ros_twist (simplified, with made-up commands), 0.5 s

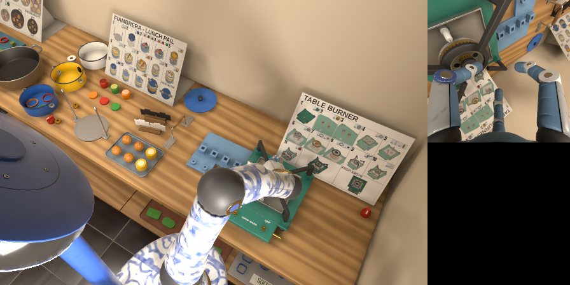R 521 -11 1053, 49 48 -72, 49 53 69, 65, tips 0 -41 146, 35 20 146, -35 20 147. Base. Camera -102 -197 2079, 49 31 -81, 54 -84 1

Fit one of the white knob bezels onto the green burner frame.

twist: {linear: {x: -0.083, y: 0.127, z: -0.027}, angular: {x: -0.46, y: 0.48, z: 0.00}}
gripper: {position: 0.084}
thumb: {thumb_x: 0.000, thumb_y: -0.014, thumb_z: 0.000}
index: {index_x: 0.011, index_y: 0.007, index_z: 0.000}
middle: {middle_x: -0.012, middle_y: 0.007, middle_z: 0.000}
cmd_vel: {linear: {x: 0.000, y: 0.000}, angular: {z: 0.000}}
